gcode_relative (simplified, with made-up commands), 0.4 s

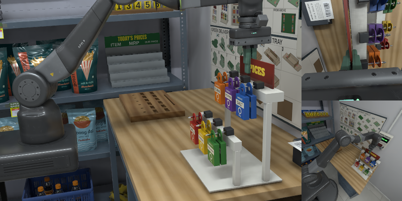R 701 -249 285, 0 -2 -100, -100 0 0, 3. Base. Camera 200 -1248 504, 19 95 -27, 98 -21 -6

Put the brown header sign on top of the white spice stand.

G91 G1 X-0.2 Y0.0 Z-6.7 A1.2 B-0.1 C-0.1 S0.0
